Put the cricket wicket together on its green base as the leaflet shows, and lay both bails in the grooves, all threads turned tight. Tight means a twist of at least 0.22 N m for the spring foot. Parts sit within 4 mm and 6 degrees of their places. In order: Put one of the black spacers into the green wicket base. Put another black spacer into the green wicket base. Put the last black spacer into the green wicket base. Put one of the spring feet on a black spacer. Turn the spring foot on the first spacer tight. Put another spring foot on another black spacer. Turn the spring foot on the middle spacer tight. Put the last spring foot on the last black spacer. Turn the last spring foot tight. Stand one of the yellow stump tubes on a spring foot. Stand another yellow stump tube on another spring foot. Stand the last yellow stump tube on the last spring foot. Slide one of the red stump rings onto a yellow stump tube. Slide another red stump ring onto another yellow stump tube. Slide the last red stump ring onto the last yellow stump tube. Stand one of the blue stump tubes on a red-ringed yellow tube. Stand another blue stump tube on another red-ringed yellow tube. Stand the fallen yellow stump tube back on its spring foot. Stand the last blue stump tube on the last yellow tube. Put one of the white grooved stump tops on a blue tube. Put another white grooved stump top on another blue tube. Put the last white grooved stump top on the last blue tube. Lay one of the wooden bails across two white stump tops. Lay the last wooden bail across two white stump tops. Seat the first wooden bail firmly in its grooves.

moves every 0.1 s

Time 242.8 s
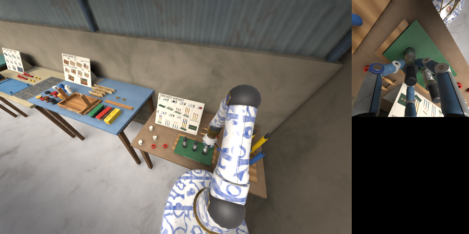C548 R560700353500600499401500517027t500478646i520509646m481511646e555561323

R499498501500555500500
R500498501500556500500
R500498501500555500500t500520490i472489483m525485484
R499498501500555499500e479501503
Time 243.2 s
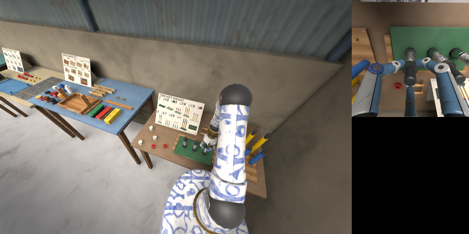C548 R560700353499600499445500583027t500478646i519509646m481510646e549561324

R499498501500555499500
R499498501500555500500
R500498501500555500500
R500498501500555500500
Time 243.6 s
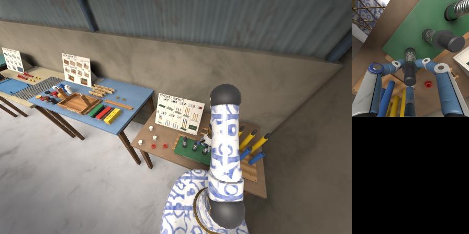C548 R560700353500600499522501598027t500478646i519509646m480510646e541563325

R500498501499555500500e477504503
R500498501499555500500
R499498501500555499500
R500498500500555499500
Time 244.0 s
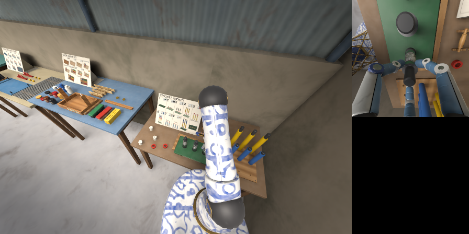C549 R560700353500600499586501551027t500478646i518510646m479510646e533565327

R500498500500555500500
R500498500500555500500i474488484m528486483
R499498500500555500500e477509501
R499498500499554500500
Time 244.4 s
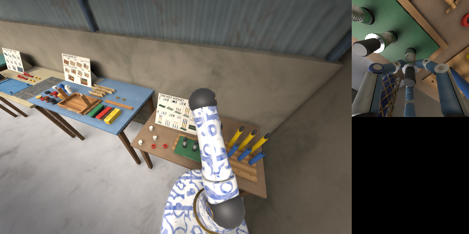C548 R560700353499600499596500473027t500479646i518511646m480510646e524569328

R499497500499555500500
R499497500499555500500
R499498500500555500500
R499498500500555499500
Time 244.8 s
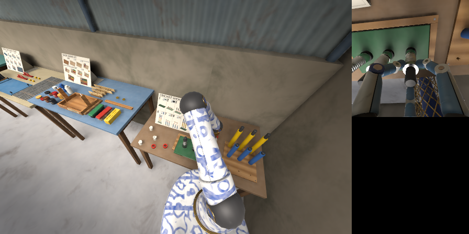C549 R561700353499600499547500412027t500480645i518511646m480511646e518573328

R499498500499556500500i473486483e483510500
R499497500499556500500
R499497500499555500500
R499498500499555500500
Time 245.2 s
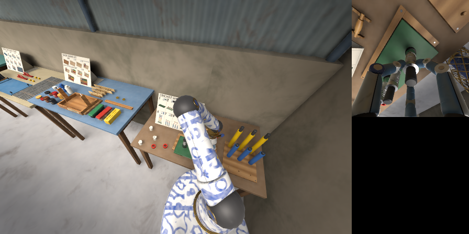C549 R561700353500600499469499405027t500480645i519510646m481512646e512577329

R499498500499555500500e488510500
R499497500500552500500
R499497500500533500500
Ri471488483m526483483
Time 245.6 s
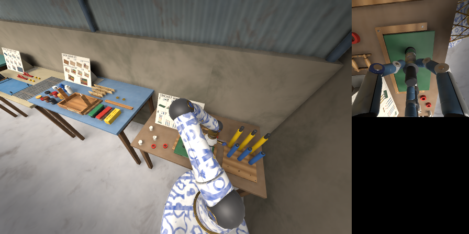C548 R561700352500600499416499446027t500479645i520510646m481512646e508580329

hold
hold
Rt500510496i484494493m514491493
R499497500500497500500t500501500i500499500m501500500
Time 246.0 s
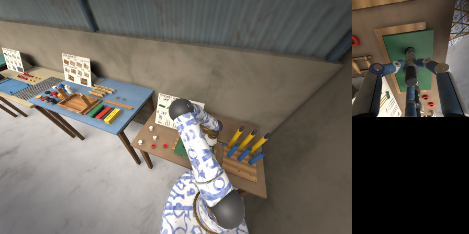C548 R561700352500600499415499448028t500479646i520510647m481512646e508580329

R499498500500492500500t500499500i501500500m499501500
R499498500500484500500t500499500i501500500m499501500
R499499500500468500500t500499499i500500499m498501499
R500500500500453500500t500498499i501501499m498502500e507494500
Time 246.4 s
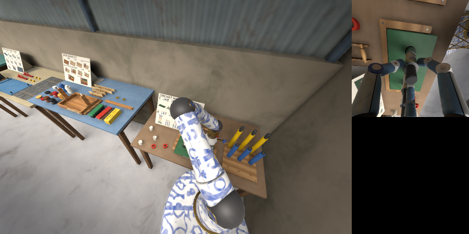C548 R561699353500600499437499422033t500476646i523512647m479513646e509579329

R500500500501446500500t500494500i504503499m495503500
R500500500501444501500
R500499499501444500500i503503500e511491499
R500499499500444500500i501501500
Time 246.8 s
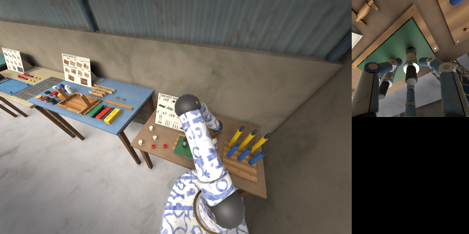C548 R560699353500600499514499401043t500471646i526515646m475515647e514575328

R500500499500444500500m499500500
R501500500501445500500
R500499500501444501500
R500499500500444501500
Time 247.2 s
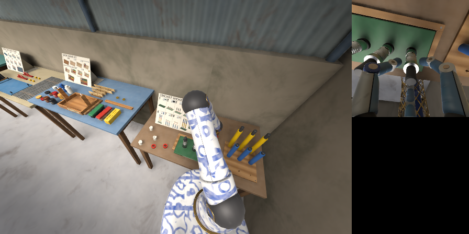C548 R560699353500600499582500443044t500471646i526515646m474515647e520570328

R500500500500444500500e515492499
R500500500501445500500
R500499500501444500500
R501499500501444501500
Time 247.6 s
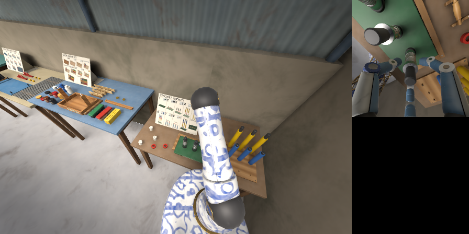C548 R560699353500600499598500521044t500471646i526515646m474515647e528567327

R500500500500445501500
R500499500500445500500e517494497
R500499500500444500500
R500500500500444501500
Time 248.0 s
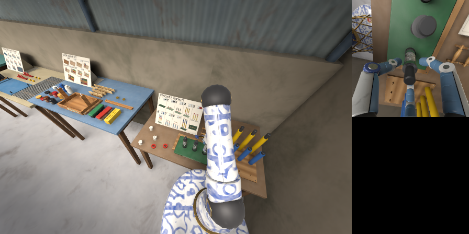C548 R560699353500600499551501586044t500471646i526515646m474515647e536563326

R500500500500444501500
R500500500501445500500
R500499499500445500500
R500499499500444501500
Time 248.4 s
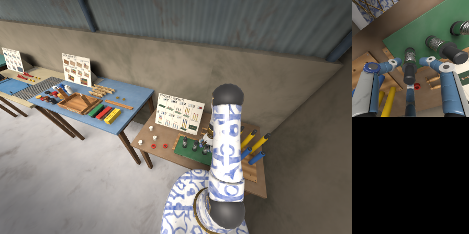C548 R560699353500600499472501596044t500471646i526515646m474515647e544562325

R500500500500444501500
R501500500500445500500e513499498
R500500500500445500500
R500500500500444501500
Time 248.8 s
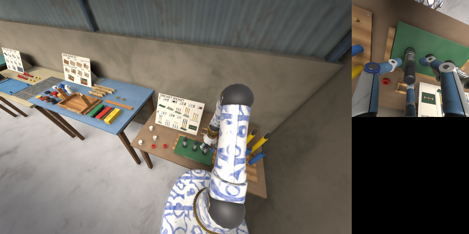C548 R560699353500600499411500545044t500471646i526515646m474515647e551561323

R501500500500445501500
R501499500500445500500
R500499500500445500500
R500500500500445501500
